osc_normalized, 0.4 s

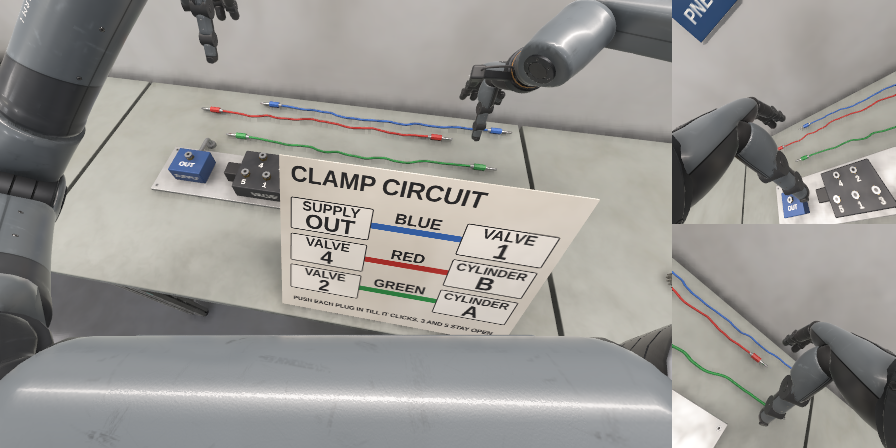R 590 -287 159, 2 -2 -100, 99 -10 2, 96, tips 17 -13 122, 29 106 123, 6 107 125, -13 40 67. L 579 181 324, 0 0 -100, -100 0 0, 96, tips 17 13 122, 29 -106 123, 6 -107 125, -13 -40 67. Base. Head 0 62. Camera 115 0 557, 47 0 -88, 0 -100 0

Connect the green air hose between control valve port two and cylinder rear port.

[-0.052, -0.201, -0.290, -0.019, 0.001, -0.034, -1.00, 0.000, 0.000, 0.000, 0.000, 0.000, 0.000, 0.000, 0.000, 0.000, 0.000, 0.000, 0.000, 0.000, 0.000, 0.000, 0.000, 0.000, 0.000, -1.00, 0.000, 0.000, 0.000, 0.000, 0.000, 0.000, 0.000, 0.000, 0.000, 0.000, 0.000, 0.000, 0.000, 0.000, 0.000, 0.000, 0.000]
